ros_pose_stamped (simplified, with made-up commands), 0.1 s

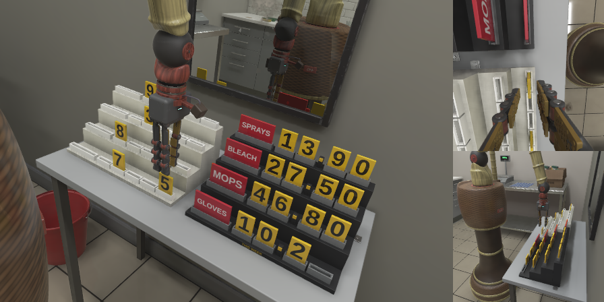R 520 133 859, 0 1 -100, -96 -26 -1, 30. Base. Camera 131 -399 1272, 65 58 -49, 71 -69 13
pose: {position: {x: 0.5197, y: 0.1334, z: 0.8585}, orientation: {x: -0.795, y: 0.606, z: 0.002, w: 0.005}}
gripper: {position: 0.0300}
base: {forward: 0.0000, left: 0.0000, turn_left: 0.000}

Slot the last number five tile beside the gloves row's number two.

pose: {position: {x: 0.5205, y: 0.1315, z: 0.8579}, orientation: {x: -0.795, y: 0.607, z: 0.002, w: 0.006}}
